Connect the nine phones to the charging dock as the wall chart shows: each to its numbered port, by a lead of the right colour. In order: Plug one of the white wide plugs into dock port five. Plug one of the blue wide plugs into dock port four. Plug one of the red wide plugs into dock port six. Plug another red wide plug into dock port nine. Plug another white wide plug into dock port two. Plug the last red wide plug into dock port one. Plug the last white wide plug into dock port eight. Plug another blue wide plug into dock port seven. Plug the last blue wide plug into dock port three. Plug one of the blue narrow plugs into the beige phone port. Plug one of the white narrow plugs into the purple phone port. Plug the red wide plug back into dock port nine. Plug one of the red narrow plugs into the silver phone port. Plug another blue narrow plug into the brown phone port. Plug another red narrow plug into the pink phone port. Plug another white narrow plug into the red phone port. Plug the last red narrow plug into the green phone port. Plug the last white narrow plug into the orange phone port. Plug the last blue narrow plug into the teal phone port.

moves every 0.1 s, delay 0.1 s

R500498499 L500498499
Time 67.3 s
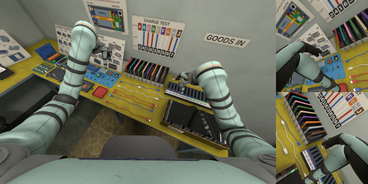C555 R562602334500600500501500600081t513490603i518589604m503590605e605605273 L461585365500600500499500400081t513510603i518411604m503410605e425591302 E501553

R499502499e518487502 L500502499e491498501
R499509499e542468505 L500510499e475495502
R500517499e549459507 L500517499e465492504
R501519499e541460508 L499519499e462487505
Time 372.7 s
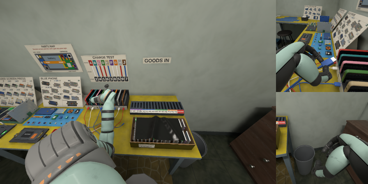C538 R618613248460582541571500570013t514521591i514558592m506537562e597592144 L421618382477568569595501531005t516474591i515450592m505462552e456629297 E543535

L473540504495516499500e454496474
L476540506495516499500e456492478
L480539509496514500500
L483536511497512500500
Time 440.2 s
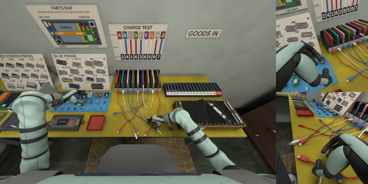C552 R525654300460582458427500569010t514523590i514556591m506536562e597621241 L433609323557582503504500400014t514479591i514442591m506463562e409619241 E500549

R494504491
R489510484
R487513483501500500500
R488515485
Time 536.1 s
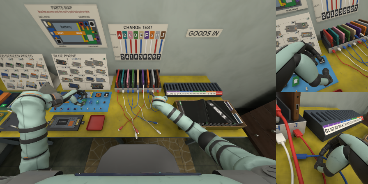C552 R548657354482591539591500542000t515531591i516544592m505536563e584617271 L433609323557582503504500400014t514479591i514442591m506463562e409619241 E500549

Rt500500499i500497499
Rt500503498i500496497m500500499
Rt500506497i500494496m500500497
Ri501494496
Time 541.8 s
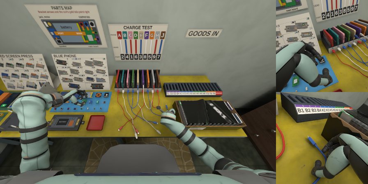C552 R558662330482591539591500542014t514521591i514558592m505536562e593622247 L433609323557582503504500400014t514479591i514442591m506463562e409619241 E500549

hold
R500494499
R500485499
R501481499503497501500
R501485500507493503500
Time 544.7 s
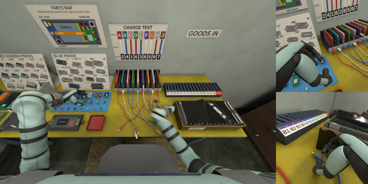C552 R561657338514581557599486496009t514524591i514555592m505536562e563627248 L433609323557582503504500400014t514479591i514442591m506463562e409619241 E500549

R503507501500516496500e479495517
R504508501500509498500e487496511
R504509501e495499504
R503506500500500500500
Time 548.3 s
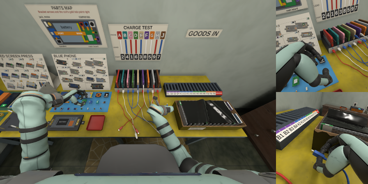C552 R559653336515581556599492486000t516530590i517545592m505538553e559627247 L433609323557582503504500400014t514479591i514442591m506463562e409619241 E500549

hold
hold
hold
hold
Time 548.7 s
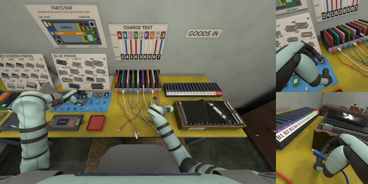C552 R559653336515581556599492486000t516530590i516545592m505538553e559627247 L433609323557582503504500400014t514479591i514442591m506463562e409619241 E500549

R502499499 B500502500
R504499499 B500503500
R505498499 B500504500
R506498499 B500506500
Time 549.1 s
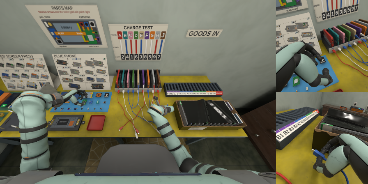C552 R560653336515581556599492486000t516529590i516545592m505538553e560627247 L433609323557582503504500400014t514479591i514442591m506463562e409619241 E500549

R507498499 B500507500
R508498500 B500508500
R509499500 B500509500
R510499499 B500510500
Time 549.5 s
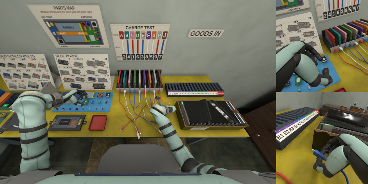C552 R563653336515581556599492486000t516529590i516545592m505538553e562628246 L433609323557582503504500400014t514479591i514442591m506463562e409619241 E500549

R511498499 B500510500
R513498499 B500511500
R514499499e512500500 B500513500
R514499499 B500514500
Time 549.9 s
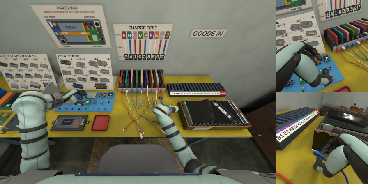C552 R568653336515581556599492486000t516529590i516545592m505538553e565628246 L433609323557582503504500400014t514479591i514442591m506463562e410619241 E500549

R514498499 B500514500
R515498499 B499515500
R516498499 B499515500
R516498499 B500516499
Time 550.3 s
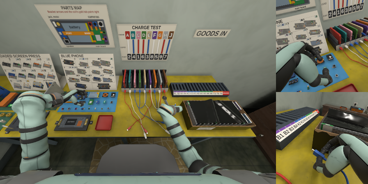C552 R574653336515581556599492486000t516529590i516545592m505538553e570628245 L433609323557582503504500400014t514479591i514442591m506463562e410619241 E500549

R517499500 B500516499
R517499500 B500516500
R517499499e514498499 B500517500
R517499499e515498500 B500517500
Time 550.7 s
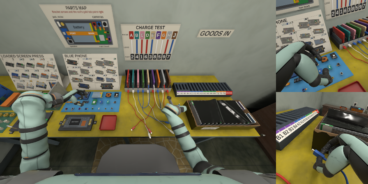C552 R582653336515581556599492486000t516529590i516545592m505538553e575627244 L433609323557582503504500400014t514479591i514442591m506463562e409619241 E500549

R517498500 B500517500
R517498499 B500517500
R517498499 B500516500
R517498499 B500516500
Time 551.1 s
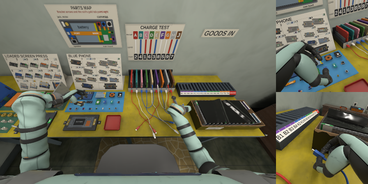C552 R589653336515581556599492486000t516529590i516545592m505538553e580626244 L433609323557582503504500400014t514479591i514442591m506463562e410619241 E500549

R517499499 B500516500
R516499499 B499515500
R515498499 B499515500
R514498499e512496500 B500514500
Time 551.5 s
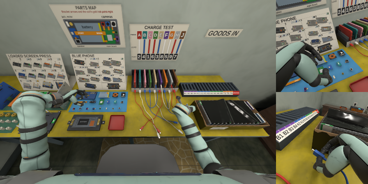C552 R596653336515581556599492486000t516529590i516545592m505538553e584625242 L433609323557582503504500400014t514479591i514442591m506463562e409619241 E500549

R514499500 B500513500
R514499500 B500513500
R513499499 B500512500
R510498499 B500511500
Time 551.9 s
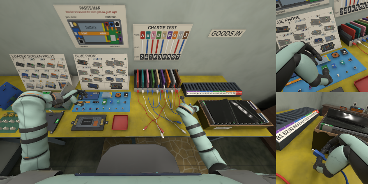C552 R602653336515581556599492486000t516529590i516545592m505538553e589624243 L433609323557582503504500400014t514479591i514442591m506463562e410619241 E500549

R509498499 B500510499
R509498499 B500509499
R509499500 B500508500
R508499499 B500507500
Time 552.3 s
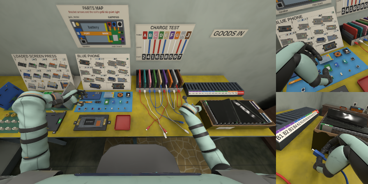C552 R606653336515581556599492486000t516529590i516545592m505538553e591623242 L433609323557582503504500400014t514479591i514442591m506463562e410619241 E500549

R506499499 B500505500
R504499499 B500504500
R504499499 B500503500
hold
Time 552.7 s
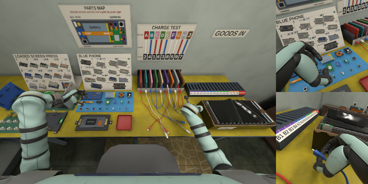C552 R608653336515581556599492486000t516529590i516545592m505538553e592623242 L433609323557582503504500400014t514479591i514442591m506463562e409619241 E500549

hold
hold
R496497487e490504487
R490495474500499501500e485506474
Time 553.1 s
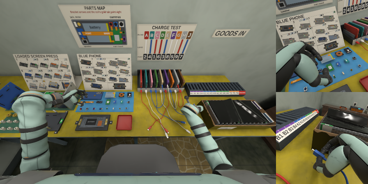C552 R608653336515581556599492486000t516529590i516545592m505538553e592623242 L433609323557582503504500400014t514479591i514442591m506463562e409619241 E500549

R486493463500498501500t502509496i502491494e489504464
R482492456499498501500t502511495i502489493e493501458
R478491454499498501500t502513494i503488493e492498457
R474491457499497501500t502514492i503487491
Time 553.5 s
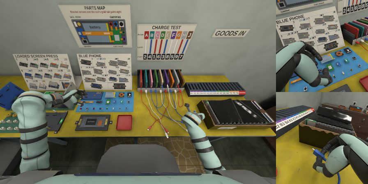C552 R601650319512582556599493489000t517530590i516545591m505538553e587624227 L433609323557582503504500400014t514479591i514442591m506463562e409619241 E500549

R466491465499497501500t502516491i504485490
R458491474499498501500t502517489i504484488e476500479
R452491487499498502500e477503495
R449490498499497502500e474506507
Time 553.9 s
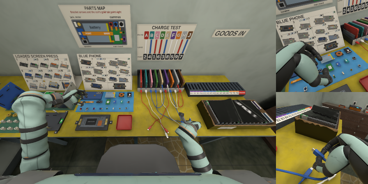C552 R585647306509583555600494493000t517530591i516545592m505537553e579624213 L433609323557582503504501400014t514479591i514442591m506463562e409619241 E500549

R449490506499497501500e468508515
R453489513499497501500e465508521
R467484526499497502500t501516491i503486490e470507532
R484481538499497502500t501511494i503489493e479505542
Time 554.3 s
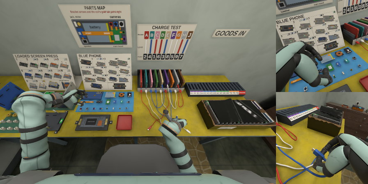C552 R564642310505584554600496497000t517530591i516545592m505537553e566626218 L433609323557582503504500400014t514479591i514442591m506463562e409619241 E500549

R504481543499497502500e492503545
R520482543499497502500t501513492i503488491e504502544
R529484542499497501500t501515491i503486490e512500542
R532487542499497501500t502517490i504485488e517497540
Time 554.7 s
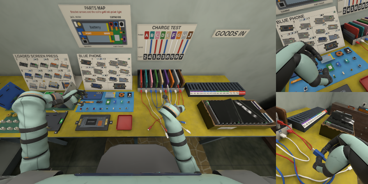C552 R566635328501585553600499501000t517530590i516545592m505537553e562628237 L433609323557582503504500400014t514479591i514442591m506463562e409619241 E500549

R534493541500497501500i504484488e522494537
R537499539500498501500
R539506536500498501500
R539512534500497501500
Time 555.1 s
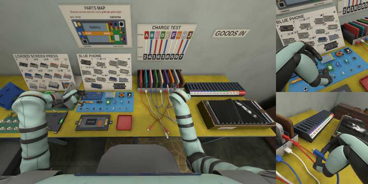C552 R580634346497586551600500505000t517530591i516545592m505537553e569626254 L433609323557582503504500400014t514479591i514442591m506463562e409619241 E500549

R536515534500497501500
R531515534500498501500
R522512531500498501500
R513509527
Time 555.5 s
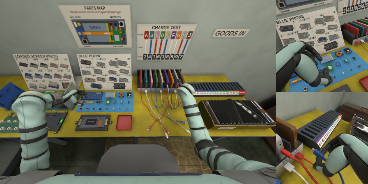C552 R594640362494587549600502509000t517530591i516545592m505537553e580621264 L433609323557582503504500400014t514479591i514442591m506463562e409619241 E500549

R507506521
R503503515
R502501507
Rt500513492i503487491
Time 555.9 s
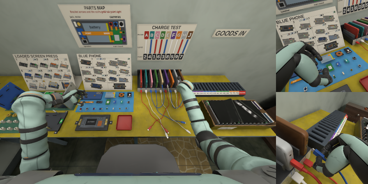C552 R596643370494587550600502510000t517530591i516545592m505537553e582617272 L433609323557582503504500400014t514479591i514442591m506463562e409619241 E500549

Rt500509495i502491494m500501499
Rt500508496i502492495
R501498499499499500500
R501498500497496497500
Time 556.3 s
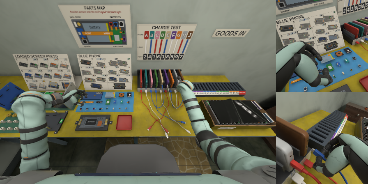C552 R596643370493587550600502510000t517530591i516545592m505538552e583617272 L433609323557582503504500400014t514479591i514442591m506463562e409619241 E500549

R500498502494492494500e509495505
R500498502493491492500
R501497501494491492500
R501497500496494495500
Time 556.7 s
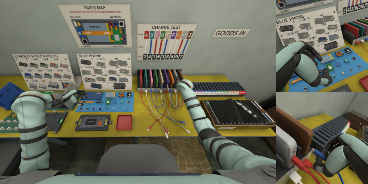C552 R596643371497591541598494521000t517530591i516545592m505538552e585615274 L433609323557582503504500400014t514479591i514442591m506463562e409619241 E500549

hold
hold
R500499502502501501500
R501499505503502501500
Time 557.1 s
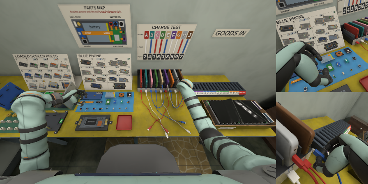C552 R596643371498592539597492524000t517530591i516545592m505538552e586614274 L433609323557582503504500400014t514479591i514442591m506463562e409619241 E500549

R501499505
R500499504501501500500
R500499502
R500500501
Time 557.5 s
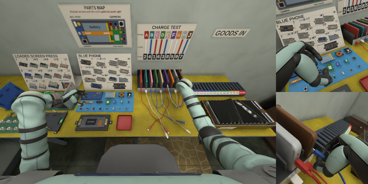C552 R596643373498591541597491522000t517530591i516545592m505538552e586614276 L433609323557582503504500400014t514479591i514442591m506463562e409619241 E500549

R501500500t500510495i502490494m500499501
R503499500t500512494i502489492
R503499500500501500500t500513493i503487491
R502499500501503500500t500511494i502489492
